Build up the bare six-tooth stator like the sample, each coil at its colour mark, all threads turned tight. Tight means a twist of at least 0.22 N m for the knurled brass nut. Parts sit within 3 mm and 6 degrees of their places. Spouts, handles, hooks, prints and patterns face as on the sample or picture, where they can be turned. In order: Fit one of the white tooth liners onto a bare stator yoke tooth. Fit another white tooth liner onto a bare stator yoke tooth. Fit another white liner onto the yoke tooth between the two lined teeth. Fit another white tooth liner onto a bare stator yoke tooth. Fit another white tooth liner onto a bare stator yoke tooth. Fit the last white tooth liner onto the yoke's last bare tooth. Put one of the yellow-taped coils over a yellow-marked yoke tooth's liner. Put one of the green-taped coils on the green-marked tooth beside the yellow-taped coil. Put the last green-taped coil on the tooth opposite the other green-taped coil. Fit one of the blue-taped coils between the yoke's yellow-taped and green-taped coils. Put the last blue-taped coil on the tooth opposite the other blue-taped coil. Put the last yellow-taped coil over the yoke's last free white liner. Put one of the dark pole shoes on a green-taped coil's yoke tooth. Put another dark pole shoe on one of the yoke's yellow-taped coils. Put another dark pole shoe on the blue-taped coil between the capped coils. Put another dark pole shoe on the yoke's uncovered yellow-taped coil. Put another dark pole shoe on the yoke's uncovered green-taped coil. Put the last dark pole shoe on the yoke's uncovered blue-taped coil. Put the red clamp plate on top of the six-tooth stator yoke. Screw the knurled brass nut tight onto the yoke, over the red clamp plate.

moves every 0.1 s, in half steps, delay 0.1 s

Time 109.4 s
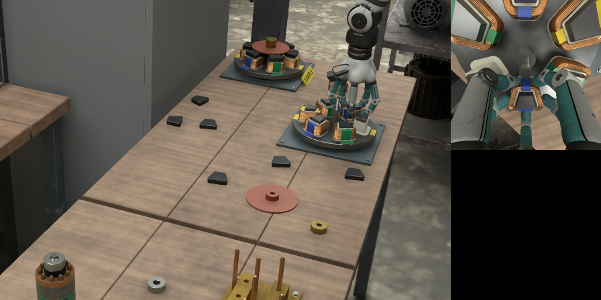C529 R595707684502600502521498598049t500471645i528491645m520527645r480528646l468489645e626550661

R502504501
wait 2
R502500501t500505498i492502497m492494497r508489495l508506497
Rt500499500i499500500m500499500r500499500l501500500
Ri501500500m500501500r500501500l499500500
Ri501500500m500501500
Rt500499500i501500500m500501500r500500499l499501500
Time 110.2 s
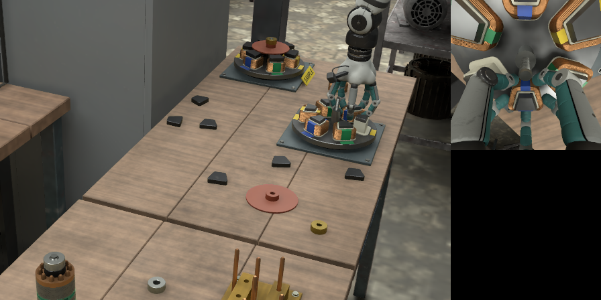C529 R595708684502600502521498598052t500469646i529490646m522528646r479530647l466488646e626551662

R503494500i502500500m500501500r500501500
R503474500t500494500i506499500m502505500r497503500l495499500
R503452500t500493500i509498500m503506500r497504500l494499500
R503436500t500494501i507498501l494498501
R502430501m501502501r499501500l498499501
R502432513t500495501i504499501m502503501r498502501l497499501
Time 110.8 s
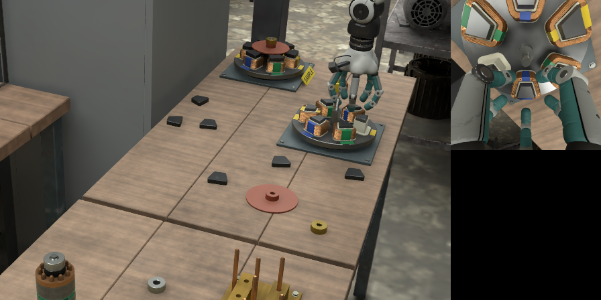C529 R595699684502600502521498598064t500462646i536488646m524533646r476533646l461487646e632545657

R502442528500498500500t500496500i504499500m501502500r499501500
R503458555500496500500i503499500m500501500l499500500
R503476579
R502496593498498499500l501500500
R502510599500496500500
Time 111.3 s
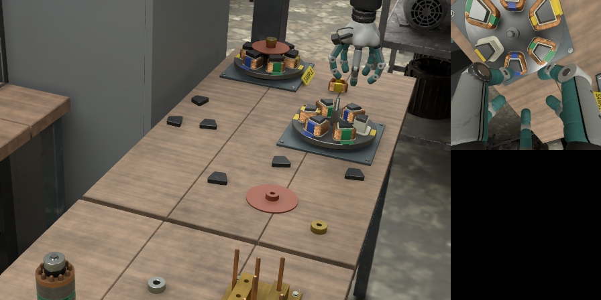C529 R596685695501600502519498598070t500457647i541487646m525535646r475535647l458486647e641540656

R504522600499496502500
R505530599499496502500
R502538599
R502544599502496501500
R503548598
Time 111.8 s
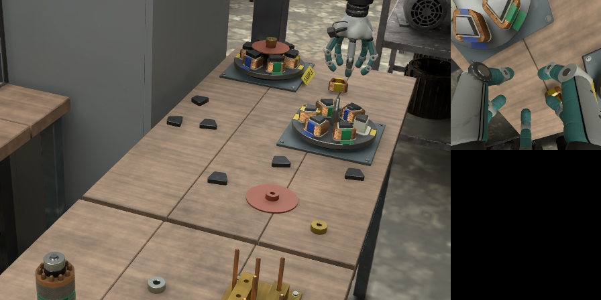C529 R596692722501600500516500599070t500457647i541487646m525535647r475535646l459486647e636550673

R502546596502498501500
R503544592502496501500
R502540584
R502534559502498501500
R501524535502498501500
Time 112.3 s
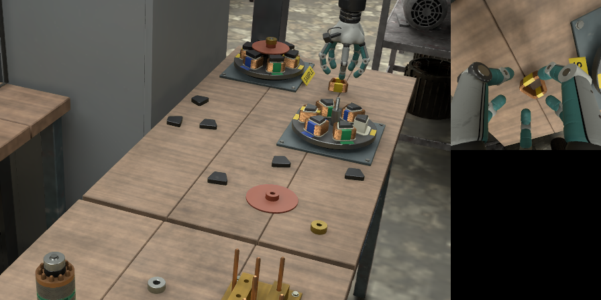C529 R596705749500600499513501599070t500457647i541487646m525535647r475535646l459486647e633567691

R503512515
hold
hold
hold
hold
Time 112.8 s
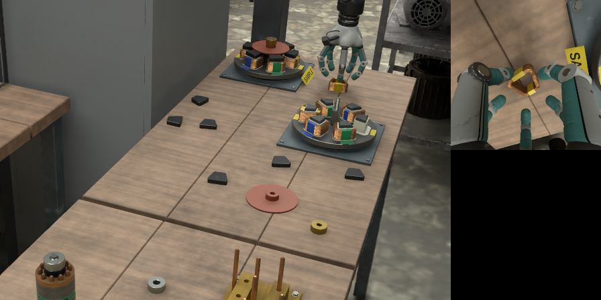C529 R596709754500600500512500599070t500457647i541487646m525535647r475535646l459486647e633572695

hold
R500498494
hold
hold
hold
R501508498
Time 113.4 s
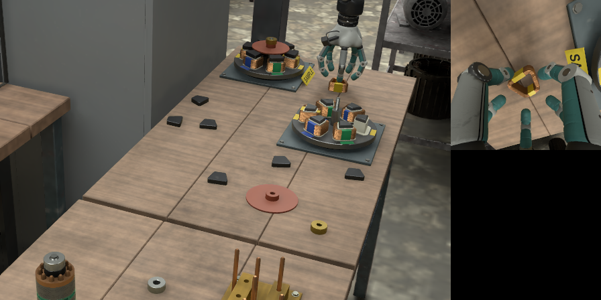C529 R596709753500600500512500599070t500457647i541487646m525535647r475535646l459486647e633571694

R501520498
R501526498
R501526498t500502500i499500500m499498500r501499500l502501500
R501518498t500501500m500499500l502501499
R501512498t500505499i493502499m496494499r504494499l508503498
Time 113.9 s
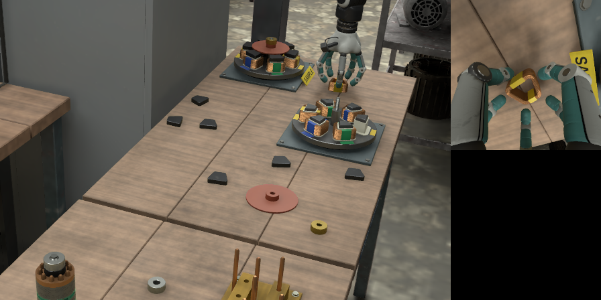C529 R596715753500600500512500599069t500458647i541487646m525535647r475535646l460487647e632575696

R501504498t500501500i499500500m500499500r501499500l502501500
Rt500502500i498501500m498498500r502498500l502501500
Rt500506499i492503498m495493498r505493498l508503498
Rt500512497i485505495m490487495r509487495l515505495
Rt500515495i480506492m488483492r512483492l520506492
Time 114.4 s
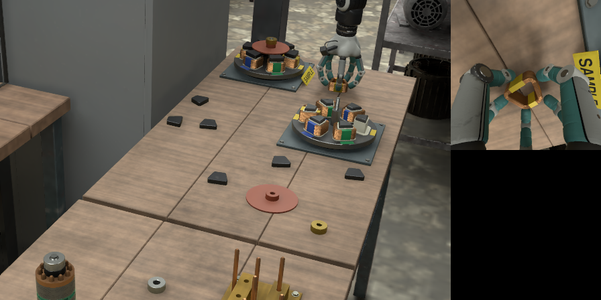C529 R596716753500600500512500599059t500462646i536488646m522531646r478530646l464489646e631576697

hold
R501496498m492489495r508490495
R501484498l517503493
R503470497500498500500
R503456487501488498500i484503494m492490495l517502494
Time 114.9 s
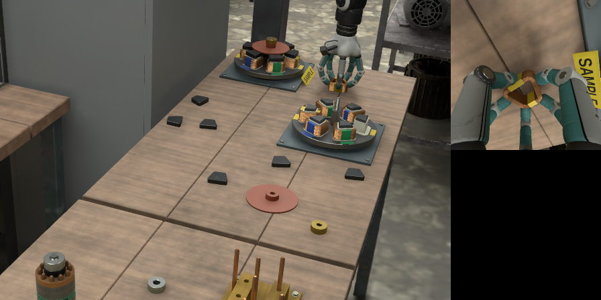C529 R596716753500600500512500599047t500466645i533491645m518525644r482524644l468491645e631576696

R503448471501478498500
R501446446500470500500
R503448426498464499500
R503448413498462499500i483502494l517501493
R504448409498462499500
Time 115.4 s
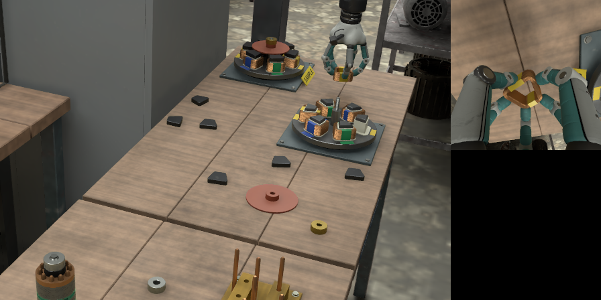C529 R596703743500600500489500599047t500466645i533491645m518525644r482524644l468491645e634563687

R504452406498462499500
R504454406498462499500
R505460407498462499500
R505464407497462500500
R504470409497462500500t500511495i483501493l517500493
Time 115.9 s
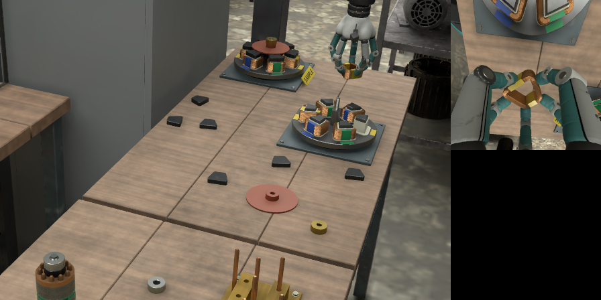C529 R597690717501600500454500589047t500466645i533491645m518525644r482524644l468491645e638547670

R504478409498462499500
R505486407498462499500
R505494407497462500500
R504504409497462500500
R506512410497462500500i483500493m493491495r508492495
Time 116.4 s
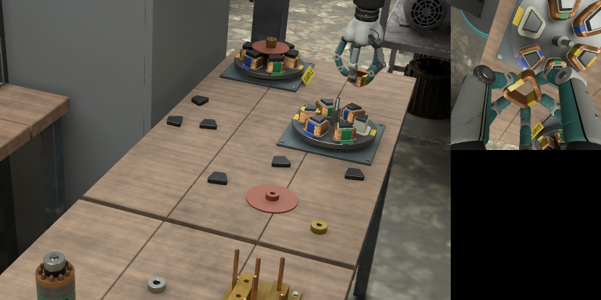C529 R598686692502600500425501566047t500466645i533490645m518524644r482524644l468491645e642540655

R505524415497462500500
R504534422500464500500
R504540443500468500500
R503536466497474500500t500512495r507492496l518499493
R502520486497486500500
